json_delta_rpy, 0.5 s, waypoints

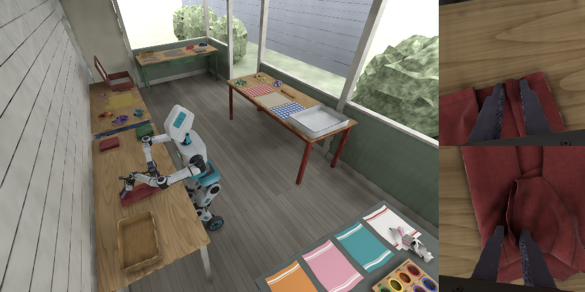R 397 10 30, 0 0 -100, -21 -98 0, 25. L 708 -39 27, 61 -12 -78, -10 -99 8, 24. Base. Camera 404 1414 1506, -32 -70 -64, -89 45 -5

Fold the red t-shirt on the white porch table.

{"right": {"position": {"x": 0.5, "y": 15.6, "z": 9.9}, "rotation": {"roll": 0.1, "pitch": 0.0, "yaw": 0.0}, "grip": 0.22}, "left": {"position": {"x": -0.1, "y": 15.5, "z": 9.9}, "rotation": {"roll": -0.1, "pitch": 0.1, "yaw": 0.0}, "grip": 0.21}}
